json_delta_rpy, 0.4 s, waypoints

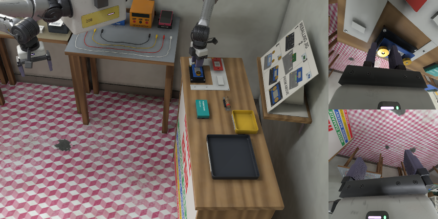R 416 -445 299, 4 2 -100, -24 -97 -3, 94. L 472 339 54, 0 0 -100, 98 -19 0, 32. Base. Camera 1622 -723 1262, -56 43 -71, 56 83 5

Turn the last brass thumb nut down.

{"right": {"position": {"x": 0.0, "y": -0.1, "z": -0.1}}, "left": {"position": {"x": -0.3, "y": 0.1, "z": -0.2}, "rotation": {"roll": 0.0, "pitch": 0.0, "yaw": 19.2}, "grip": 0.14}}
